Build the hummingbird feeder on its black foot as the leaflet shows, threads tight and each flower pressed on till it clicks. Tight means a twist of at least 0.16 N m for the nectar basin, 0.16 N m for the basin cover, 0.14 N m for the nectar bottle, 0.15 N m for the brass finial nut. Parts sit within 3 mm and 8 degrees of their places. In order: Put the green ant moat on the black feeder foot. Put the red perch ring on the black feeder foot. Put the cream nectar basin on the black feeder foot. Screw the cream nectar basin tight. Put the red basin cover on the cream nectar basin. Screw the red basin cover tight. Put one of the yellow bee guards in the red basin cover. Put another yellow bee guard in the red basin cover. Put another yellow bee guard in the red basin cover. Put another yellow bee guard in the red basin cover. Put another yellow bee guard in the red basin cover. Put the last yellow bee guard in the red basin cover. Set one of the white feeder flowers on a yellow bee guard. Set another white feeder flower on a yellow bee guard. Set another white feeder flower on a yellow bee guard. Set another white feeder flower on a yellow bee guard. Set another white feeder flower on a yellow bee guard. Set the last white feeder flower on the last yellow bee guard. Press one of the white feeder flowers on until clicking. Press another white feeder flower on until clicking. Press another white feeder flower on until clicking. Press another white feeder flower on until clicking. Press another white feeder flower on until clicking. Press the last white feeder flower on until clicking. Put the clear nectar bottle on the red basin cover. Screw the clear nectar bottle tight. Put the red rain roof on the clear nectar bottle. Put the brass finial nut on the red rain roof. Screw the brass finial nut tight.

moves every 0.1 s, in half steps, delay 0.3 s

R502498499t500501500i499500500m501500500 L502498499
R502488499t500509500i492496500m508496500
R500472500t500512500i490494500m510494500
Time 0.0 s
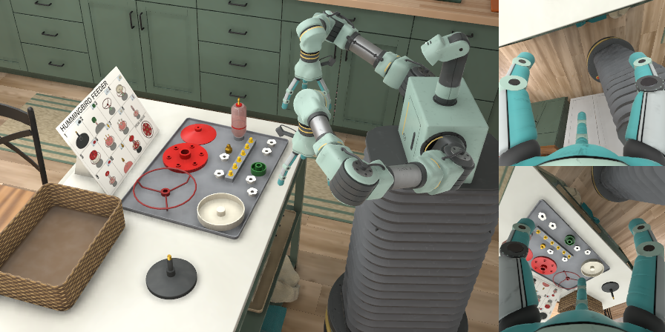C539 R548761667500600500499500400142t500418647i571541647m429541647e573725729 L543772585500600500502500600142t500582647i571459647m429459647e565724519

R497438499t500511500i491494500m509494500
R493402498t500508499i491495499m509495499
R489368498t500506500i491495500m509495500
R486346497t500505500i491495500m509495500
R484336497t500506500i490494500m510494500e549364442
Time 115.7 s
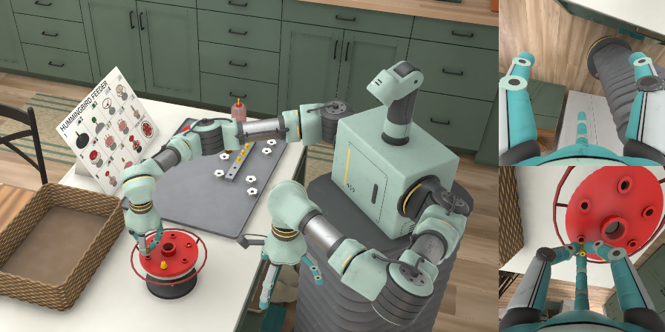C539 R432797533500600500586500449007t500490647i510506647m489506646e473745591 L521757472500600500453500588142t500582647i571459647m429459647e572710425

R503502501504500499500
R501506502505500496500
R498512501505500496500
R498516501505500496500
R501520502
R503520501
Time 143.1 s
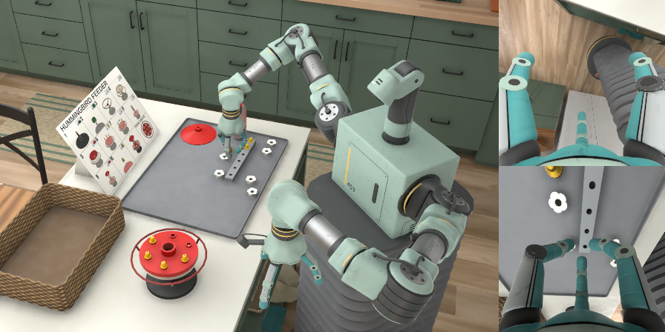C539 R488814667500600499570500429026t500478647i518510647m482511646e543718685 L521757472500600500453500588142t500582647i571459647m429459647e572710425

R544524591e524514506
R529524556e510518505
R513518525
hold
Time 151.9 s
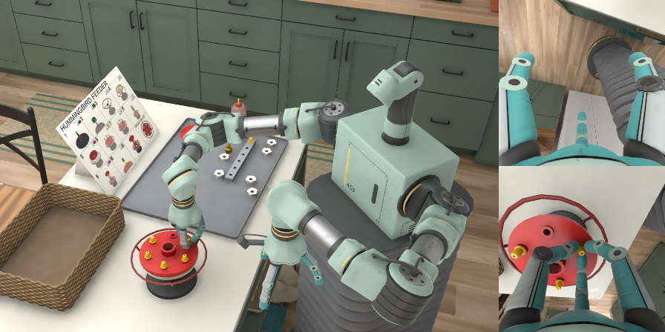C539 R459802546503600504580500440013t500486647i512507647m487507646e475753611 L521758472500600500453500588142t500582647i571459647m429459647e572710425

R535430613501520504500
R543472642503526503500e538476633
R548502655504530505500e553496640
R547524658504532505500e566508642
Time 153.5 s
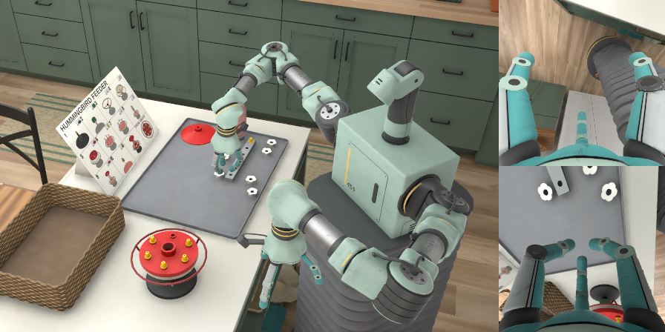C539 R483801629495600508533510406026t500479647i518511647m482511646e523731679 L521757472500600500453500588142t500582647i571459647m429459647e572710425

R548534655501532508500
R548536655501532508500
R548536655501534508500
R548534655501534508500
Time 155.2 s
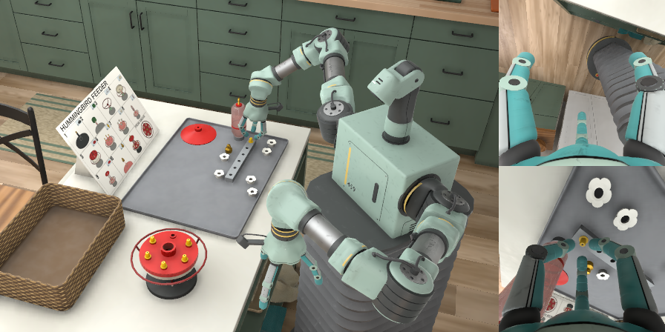C539 R505822703488598513478510403026t500479647i518511647m482511646e569723688 L521758472500600500453500588142t500582647i571459647m429459647e572710425

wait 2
R501502497
R499510498
R496522499
R494532502
R494532502
R499524503
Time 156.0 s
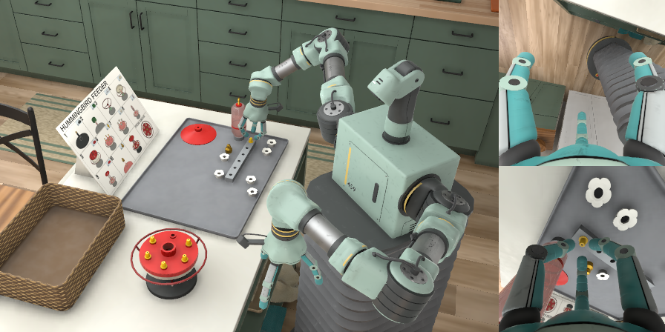C539 R504823703488598513478510403026t500479647i518511647m482511646e568723688 L521757472500600500453500588142t500582647i571459647m429459647e572710425

R500512500
R502504499
hold
Ri501501500
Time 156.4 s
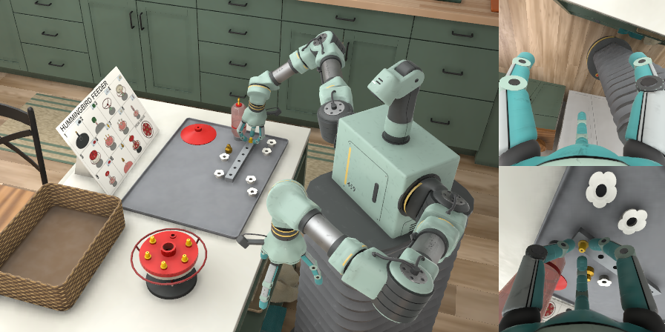C539 R503828703488598513478510403026t500479647i518511647m482511646e566726688 L521757472500600500453500588142t500582647i571459647m429459647e572710425

hold
hold
Rt500505500i497499501m504498500
hold
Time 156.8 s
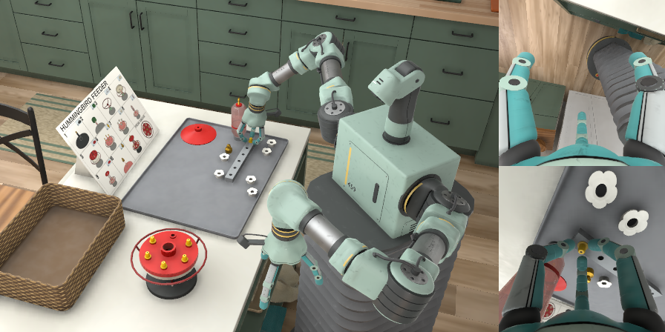C539 R503828703488598513478510403025t500479647i517510646m482511646e565727688 L521757472500600500453500588142t500582647i571459647m429459647e572710425

Rt500505500i502501501m504498500
Rt500505500m504497500
Rt500505500m504497500
Rt500505500m504497500
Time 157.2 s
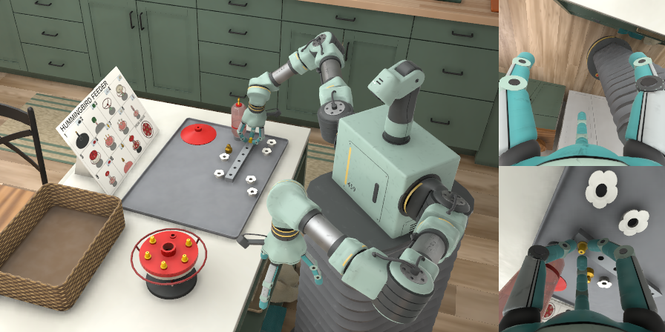C539 R503829703488598512478510403019t500483647i515509646m485509646e565727688 L521757472500600500453500588142t500582647i571459647m429459647e572710425

Rt500505500i503502501m504497500
Rt500500499m504498500
Rt500499499m504498500
Rt500504498i499499500m503499498
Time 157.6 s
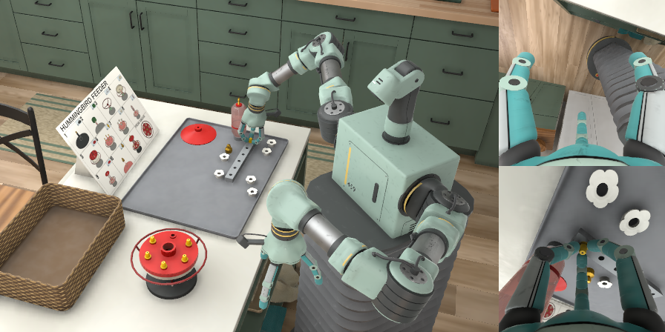C539 R503829703488598513478510403013t500488647i516509645m489506647e565727688 L521757472500600500453500588142t500582647i571459647m429459647e572710425

Rt500508497i495497498m506496496
Rt500511496i491495496m510494493
R504490499i491495496
R504476499i493496497m510494494
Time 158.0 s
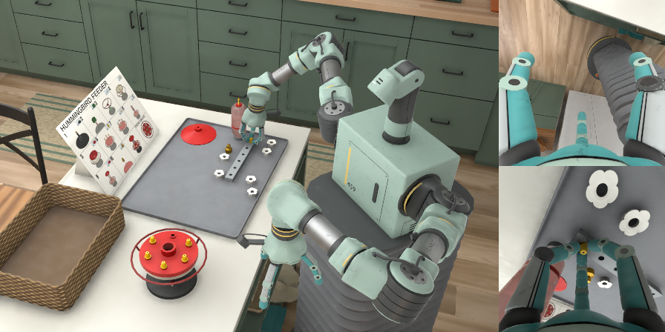C539 R503829703488598513478510403011t500488646i517509645m491505647e565727688 L521757472500600500453500588142t500582647i571459647m429459647e572710425

R500458489500498500500
R492442473500496500500t500506497i494497497m508495495
R481438441499490498500t500505498i495497498m506495496
R466444406501484496500e475474496
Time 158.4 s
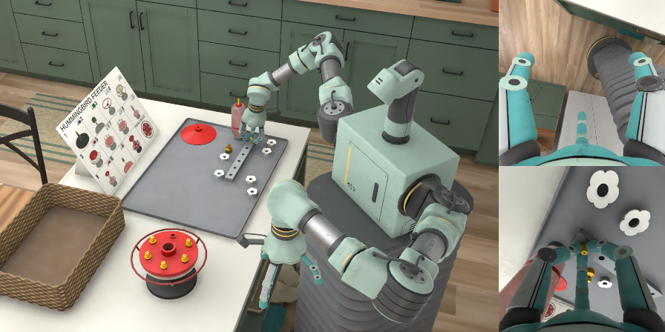C539 R503828703488598513478510403007t500492646i514508645m492505646e566726688 L521757472500600500453500588142t500582647i571459647m429459647e572710425

R454454374500478494500
R448464357500474494500m506496496
R446466351498474494500
R447468349498472494500
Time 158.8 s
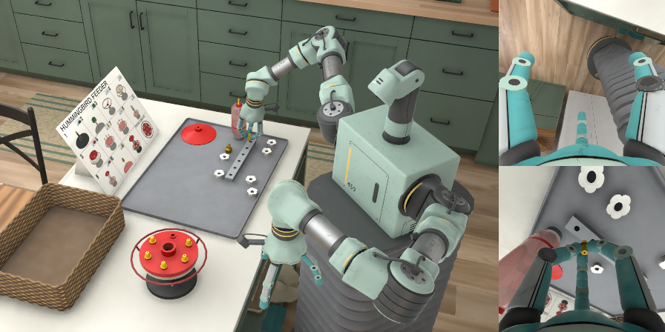C539 R501819696488599512482510402007t500491646i514509645m492505646e565721687 L521757472500600500453500588142t500582647i571459647m429459647e572710425

R447468349498472494500
R447468349498472494500
R447468349498474494500
R445468350498474494500t500505497i494498497m505496497
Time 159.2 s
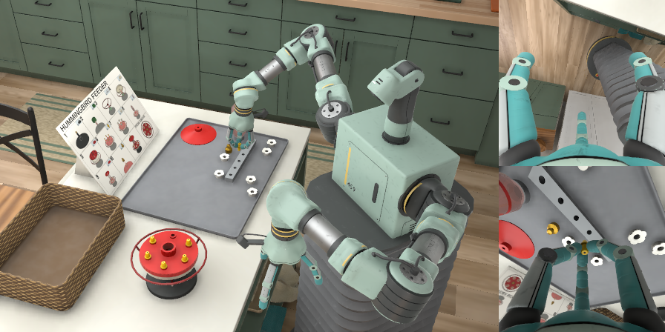C539 R491813672490599510497510401007t500492646i515509645m492505646e555719687 L521758472500600500453500588142t500582647i571459647m429459647e572710425

R445468350498472494500
R447468349498472494500
R447468349498472494500
R447466349498472494500
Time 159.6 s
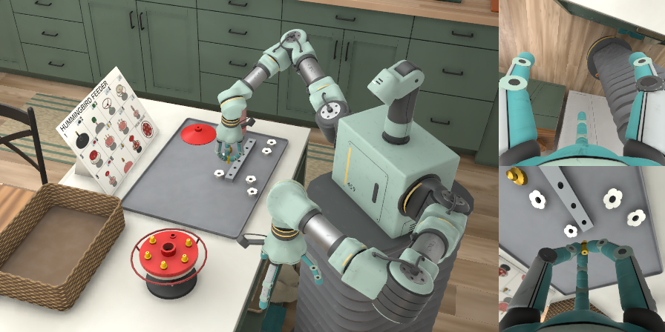C539 R482809647492599508513509401007t500492646i514509645m492505646e537724684 L521757472500600500453500588142t500582647i571459647m429459647e572710425

R445466350496472495500
R447466349497472497500e371560398
R447468349497474497500
R447466349499474496500
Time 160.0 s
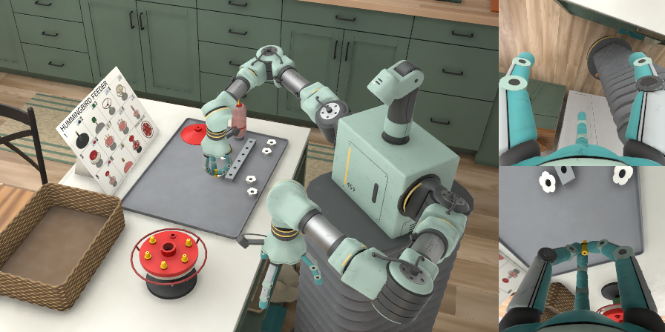C539 R473804623495600506529508405007t500492646i514509645m492505646e517735676 L521757472500600500453500588142t500582647i571459647m429459647e572710425

R447466349499472496500
R447466349497472497500
R447468349497472497500
R448468351497472497500
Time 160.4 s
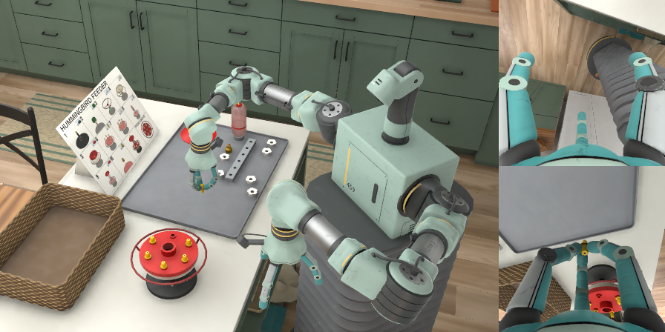C539 R463799598496600504543505410007t500492646i514509645m492505646e497744659 L521758472500600500453500588142t500582647i571459647m429459647e572710425

R450476356497474497500
R454492368497476497500
R465510398497482499500
R480528439t499507496i493496496m507496496
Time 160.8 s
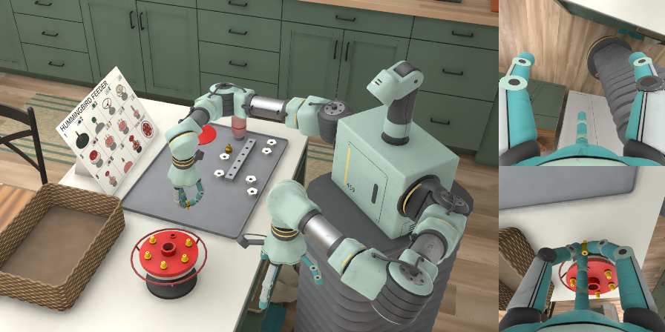C539 R454794573499600502557502418007t500492646i514509645m492505646e482744637 L521757472500600500453500588142t500582647i571459647m429459647e572710425

R492530473i492496496m508495496
Rt499505497i495497497m505496497
Rt499505498
R503500501t499505498m506496497
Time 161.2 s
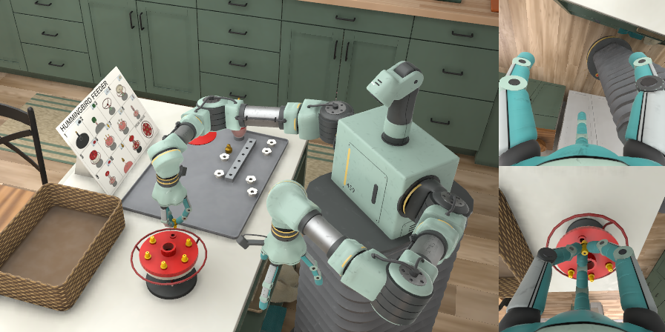C539 R447795555500600501566500425007t500492646i514509645m492505646e475744618 L521758472500600500453500588142t500582647i571459647m429459647e572710425

Rt499505498i495497498
hold
hold
R501500502497500503500
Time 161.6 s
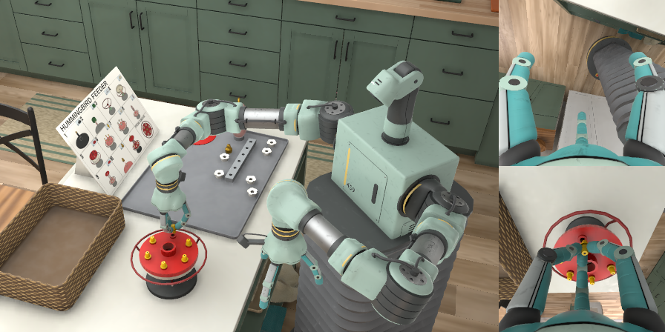C539 R447798554500600501567500425007t500492646i514510645m492505646e475746618 L521757472500600500453500588142t500582647i571459647m429459647e572710425

R501504502496500506500
R499510503494500506500
R499514503494500506500
R499518503
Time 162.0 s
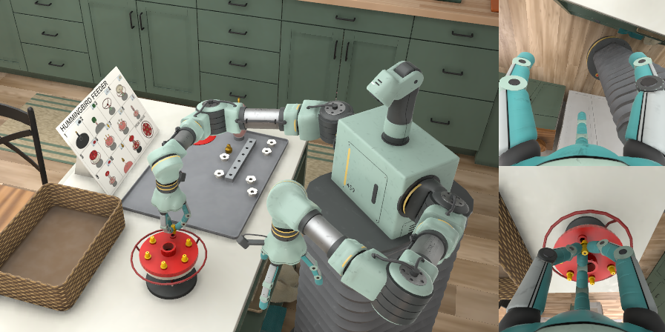C539 R447798554500600500567500425007t500492646i514510645m492506646e475746618 L521757472500600500453500588142t500582647i571459647m429459647e572710425

R503520501
R503520501
R502518499
hold
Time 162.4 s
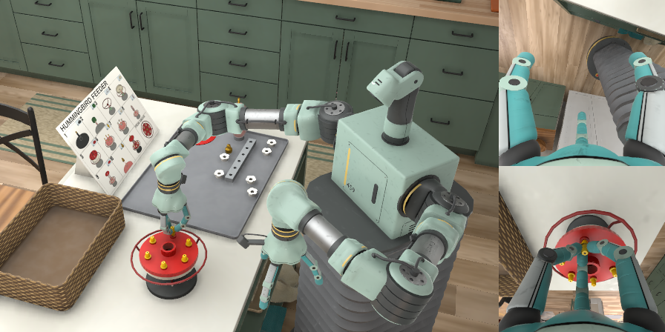C539 R446800554496600497567500425007t500492646i514510645m492506646e476749620 L521757472500600500453500588142t500582647i571459647m429459647e572710425

R502504499
hold
hold
hold
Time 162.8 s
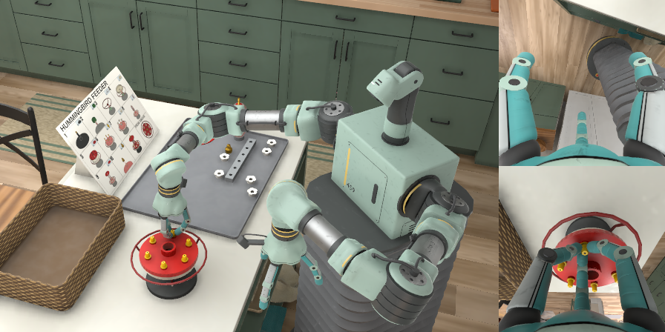C539 R446804554496600497567500425007t500492646i514510645m492506646e477751620 L521757472500600500453500588142t500582647i571459647m429459647e572710425

Rt499504498i496498498m505497497
R504496501t500501499i499499499m502499499
Rt500499500i501500500m499500500
R503492501t500498500i502501500m498501500
R503480501t500497500i503502500m497502500
R504464505t500496500i504502500m496502500
R509442524501498502500t500485500i512506501m488507500
R517432551501494502500t500481500i515508501m484508500
R527452592502486499500i511506501
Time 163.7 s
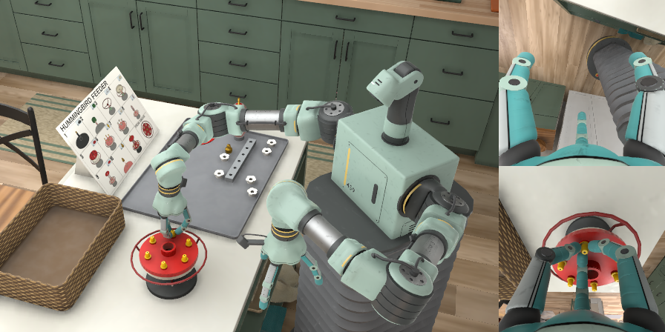C539 R446802554496600497567500425013t500489646i516511645m490507646e477751621 L521758472500600500453500588142t500582647i571459647m429459647e572710425

R538486622502478499500i504502500
R543520642501474497500i499498500
R543536648502472499500i497498500
R543544648503472497500
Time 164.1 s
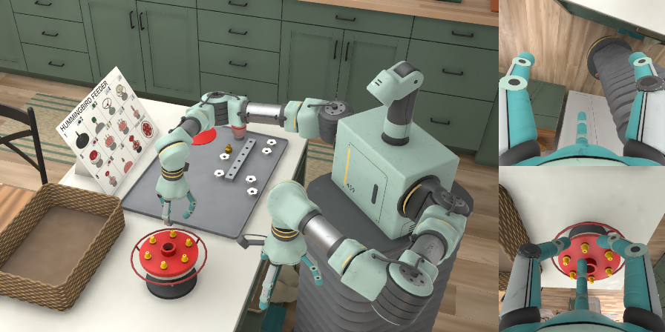C539 R448794563495600497570501429045t500471646i530518646m475514646e478745627 L521757472500600500453500588142t500582647i571459647m429459647e572710425

R545546647504472499500
R545546647504474499500
R545546647502474499500
R545546647501474497500
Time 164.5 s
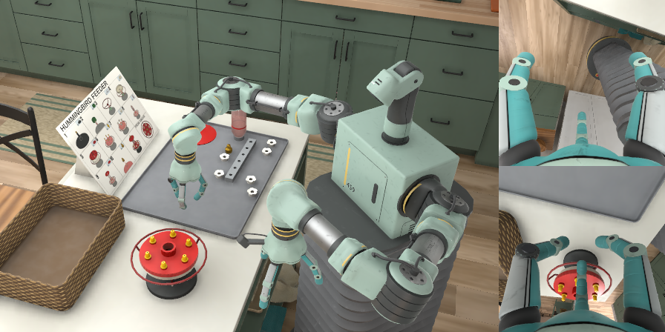C539 R455800588497600497580501440046t500470646i527516646m473515646e489745649 L521757472500600500453500588142t500582647i571459647m429459647e572710425

R545546647501472497500
R544546646504472499500
R544546646504472499500
R544546646504472499500
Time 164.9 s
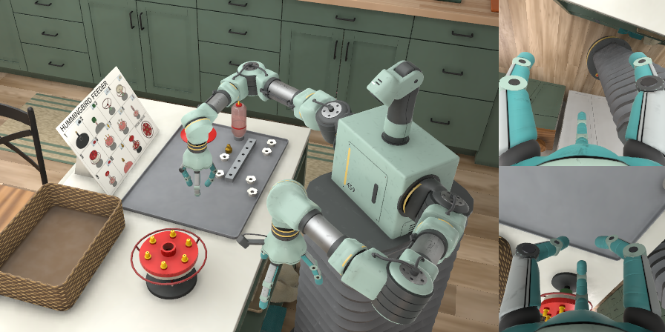C539 R462808612498600498588501453045t500470646i527516646m473515646e505742667 L521757472500600500453500588142t500582647i571459647m429459647e572710425

R544544646502474499500
R542542638502474499500
R539540624502478499500
R529536592502484499500
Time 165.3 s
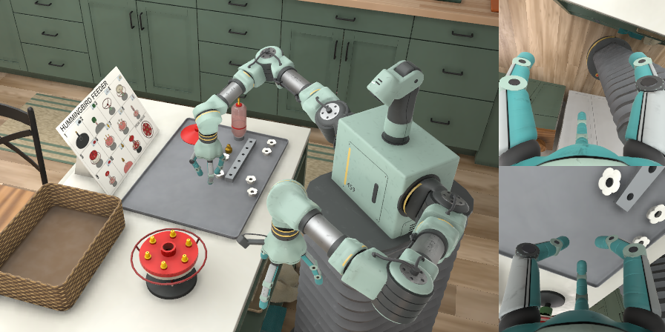C539 R469816636499600499595501468045t500470646i527516646m473515646e520734677 L521757472500600500453500588142t500582647i571459647m429459647e572710425

R519532557500490500500
R510520526
R505510509
hold
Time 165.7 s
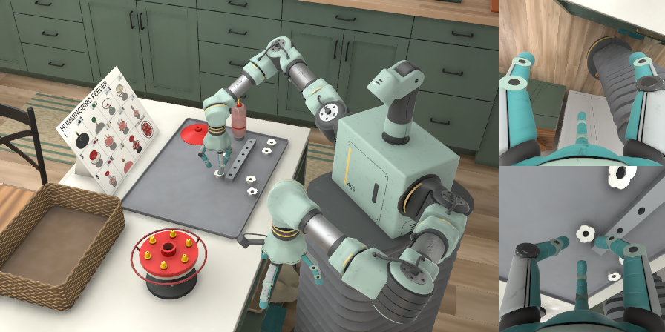C539 R475824655500600500598500480045t500470646i527516646m473515646e529728681 L521757472500600500453500588142t500582647i571459647m429459647e572710425

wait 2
R504502499
R502510499
R502520499
R501528497
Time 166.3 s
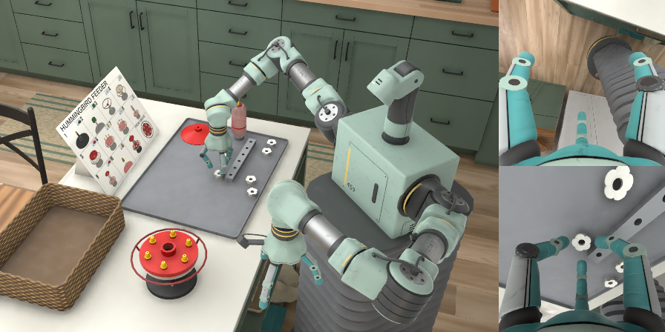C539 R475826657500600500598500481045t500470646i527516646m473515646e530728682 L521757472500600500453500588142t500582647i571459647m429459647e572710425

R504528499
R504522499
R504512499502500499500
R502504499
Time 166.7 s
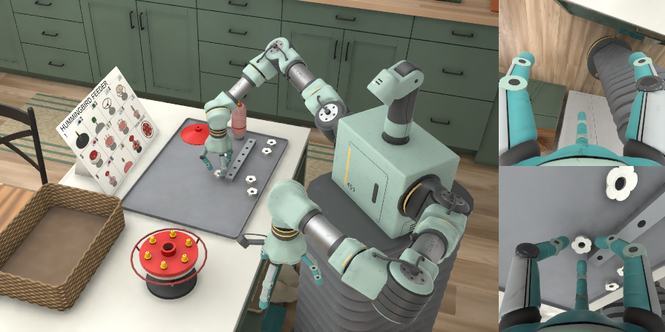C539 R475829657500600500598500481045t500470646i527516646m473515646e528729681 L521757472500600500453500588142t500582647i571459647m429459647e572710425

hold
hold
hold
Rt500503500i498498500m503498500
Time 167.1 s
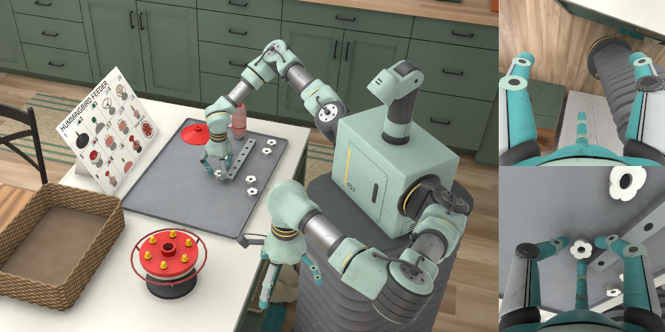C539 R476832657500600500598500481045t500470646i527516646m473515646e527730681 L521757472500600500453500588142t500582647i571459647m429459647e572710425

Rt500504500i497498500m504498500
hold
Rt500504500i497498500m504498500
Rt500504500i497498500m504498500
Rm504498500
Rt500504500i497498500m504498500
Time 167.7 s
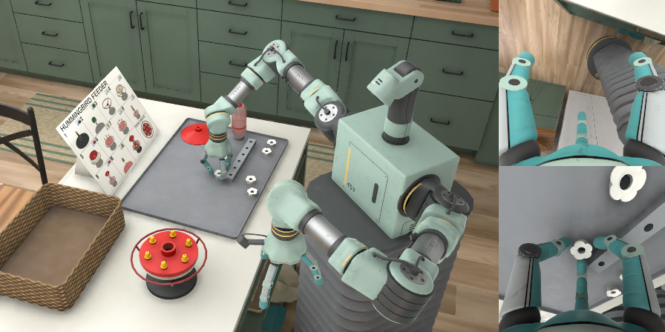C539 R475832657500600500598500481039t500473646i525514646m476514646e527730680 L521757472500600500453500588142t500582647i571459647m429459647e572710425

Rt500499500m499500500
Ri497498501m499500500
Rt500502499i498499499m504497498
Rt500507498i494497497m509495497
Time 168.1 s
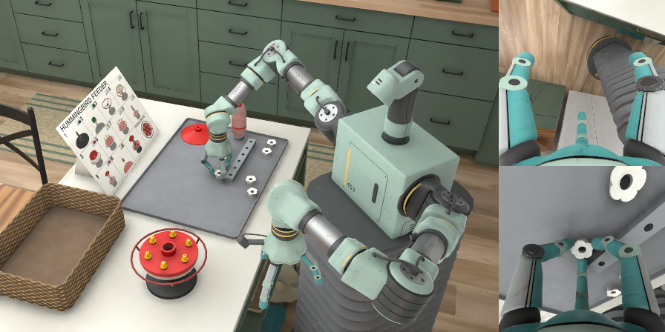C539 R475832657500600500598500481032t500476646i522513646m480512647e527730681 L521757472500600500453500588142t500582647i571459647m429459647e572710425

Rt500505499i497499498m506497498
R502494499i496498498m505497498
R501482497t500504499m505496498
R501466491
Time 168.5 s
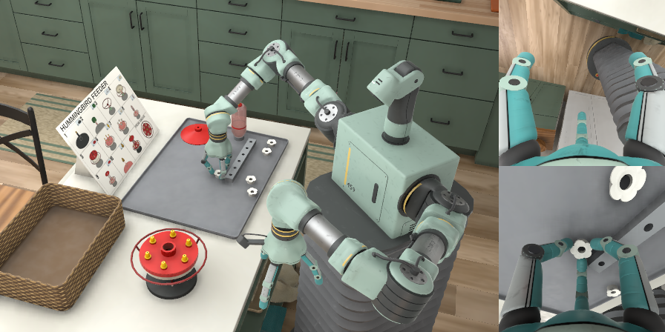C539 R475832657500600500598500481031t500476646i520512646m480512646e527730680 L521757472500600500453500588142t500582647i571459647m429459647e572710425

R495450462
R486440426
R477436389
R471436368
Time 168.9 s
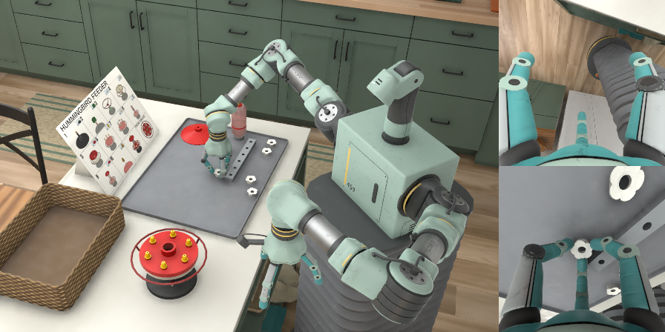C539 R475830657500600500598500481030t500477647i520512646m480512646e527730681 L521757472500600500453500588142t500582647i571459647m429459647e572710425

R470438358
R470440353
R470440353
R470440353e403548433
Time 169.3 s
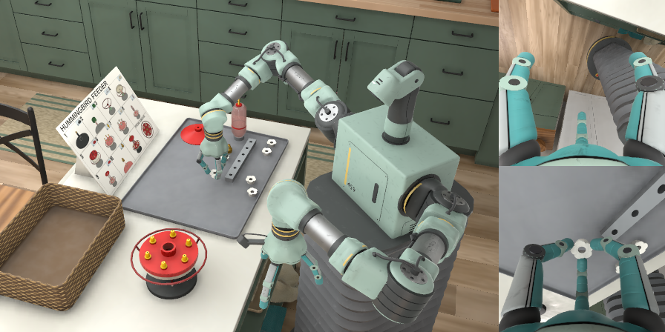C539 R472821642500600500598500481030t500477647i520512646m480512646e524731679 L521757472500600500453500588142t500582647i571459647m429459647e572710425

R468440354
R468440352
R469440352500498500500
R469440352
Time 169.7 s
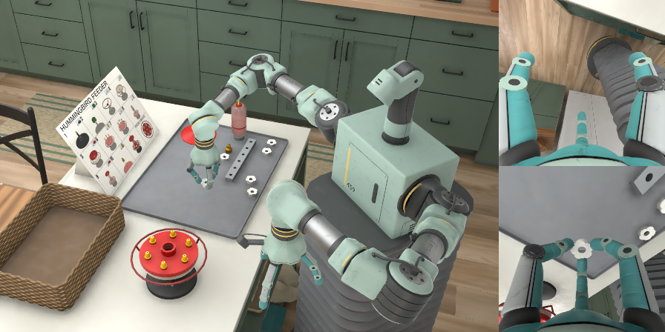C539 R466811619500600500598500481030t500477647i520512646m480512646e511740672 L521757472500600500453500588142t500582647i571459647m429459647e572710425

R469440352
R470440353
R470440353t500505498i497498499m506496498
R470440353
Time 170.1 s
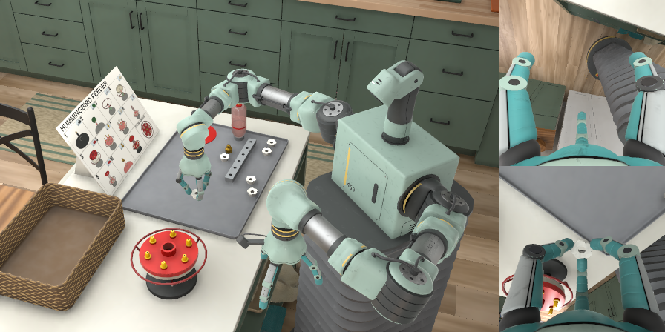C539 R460802594500600500598500482030t500477647i520512646m480512646e494744656 L521757472500600500453500588142t500582647i571459647m429459647e572710425

R470440353
R470440353
R470440353
R470444353
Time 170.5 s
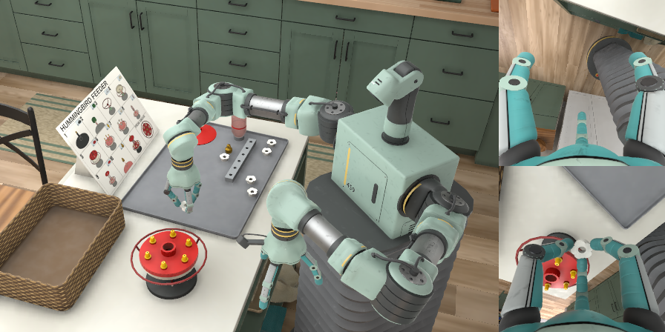C539 R455793570500600500598500482030t500477646i520512646m480512647e481743635 L521757472500600500453500588142t500582647i571459647m429459647e572710425

R470464353499500503500
R470492360
R479540389t500505498i496498499m507495497
R485576424t500506498i495497499
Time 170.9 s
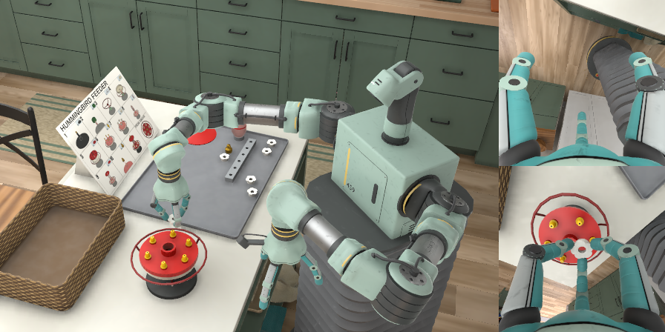C539 R449783546501600501598499482030t500477646i520512646m481512647e473737611 L521757472500600500453500588142t500582647i571459647m429459647e572710425

R493586462t500507497i494497498m508494496
R497570486
R499540498
hold
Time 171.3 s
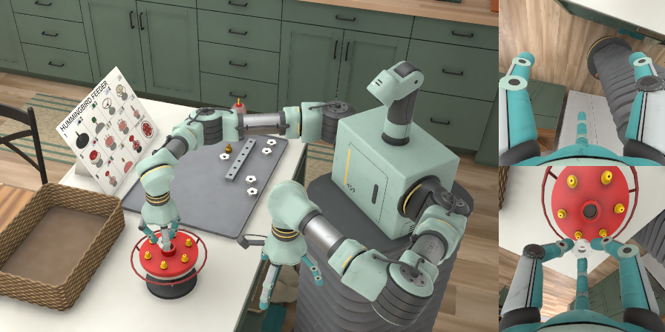C539 R445787526500600501598500482030t500477646i521512646m481512647e473737590 L521758471500600500453500588142t500582647i571459647m429459647e572710425

hold
hold
hold
hold
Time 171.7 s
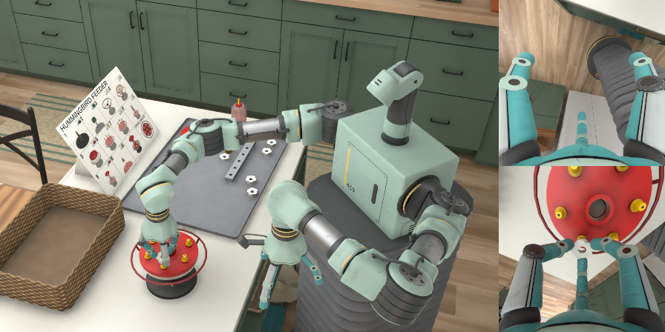C539 R444796524500600500598500482030t500478646i520512646m481512646e473743588 L521757472500600500453500588142t500582647i571459647m429459647e572710425

hold
hold
R503498503
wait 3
R503502501499500498500
R503506501499500496500
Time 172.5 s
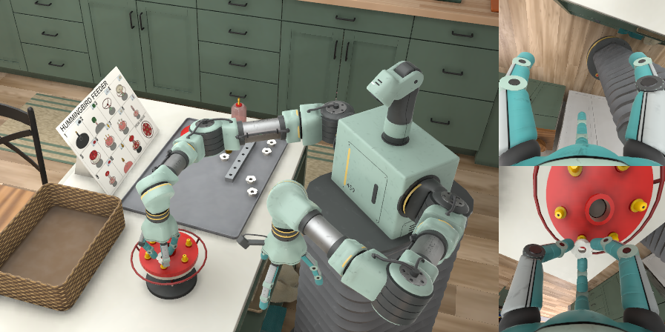C539 R444797524500600500598500482030t500478646i520512646m481512646e473743589 L521757472500600500453500588142t500582647i571459647m429459647e572710425

R503514501
R503518501
R503520501
R503520501
R501518502
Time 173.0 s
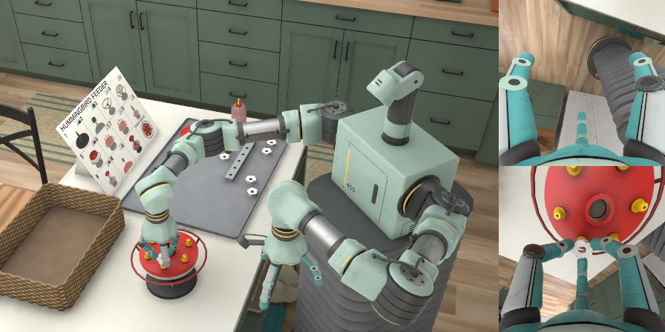C539 R444798524501600500598499482030t500478646i520512646m481512646e473744588 L521757472500600500453500588142t500582647i571459647m429459647e572710425

R503516501
R503510501
hold
hold
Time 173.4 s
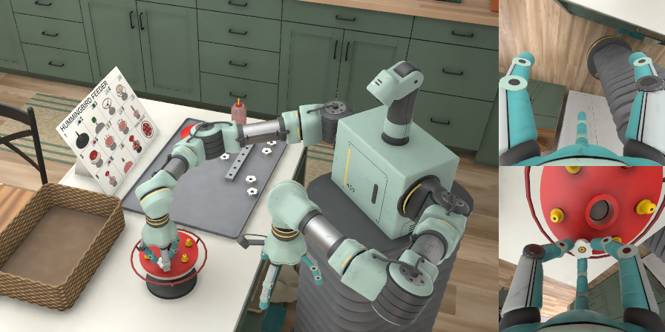C539 R444801524501600500598499482030t500478646i520512646m481512646e473747588 L521757472500600500453500588142t500582647i571459647m429459647e572710425

R503498501
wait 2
R503496501t500503499i497499499m504497498
Rt500499500i499500500m501500500
R503494501t500498500i501501500m499501500
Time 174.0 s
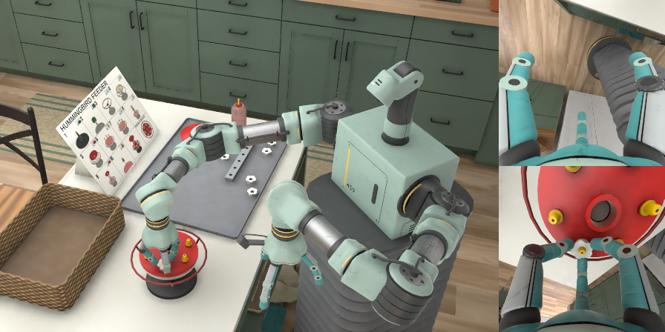C539 R444803524501600500598499482030t500478646i520512646m481512646e474748588 L521757472500600500453500588142t500582647i571459647m429459647e572710425

R503490501t500497500i503501500m498501500
R503478503t500497500i504502500m497502500
R505460507t500495500i505503500m494503500
R510428522
R522404543t500497500
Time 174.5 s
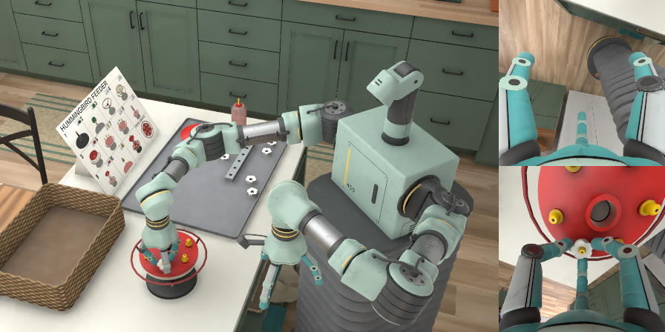C539 R444803524501600500598499482033t500475646i521513646m479513647e474747588 L521757472500600500453500588142t500582647i571459647m429459647e572710425

R538414582500498500500t500498500m498500500e494464579
R557448616500494500500e501486621
R566492640e511514643
R571522649502494499500e524528653
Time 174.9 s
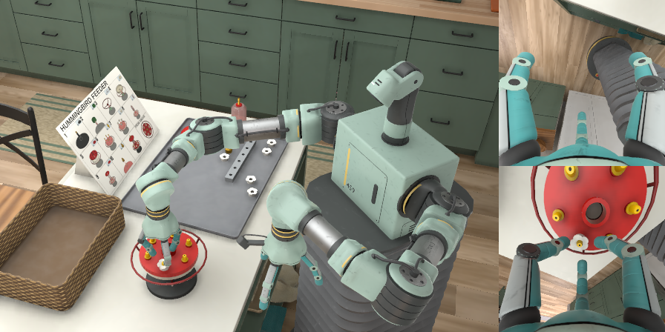C539 R445794527501600500598499482044t500470646i526515646m474516647e473742592 L521758472500600500453500588142t500582647i571459647m429459647e572710425

R572538651501494497500
R573544648502492499500
R573548648502492499500
R572546646502492499500
